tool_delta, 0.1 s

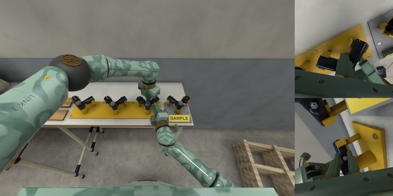R 44 512 368, -19 15 97, -19 96 -18, 18. L 7 502 407, -1 100 1, 77 1 -64, 0. Base. Head 0 50. Camera 587, 0 77 64, 100 0 0

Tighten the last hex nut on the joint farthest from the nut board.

R499501501499500501500 L500505500499500500500 B500500500
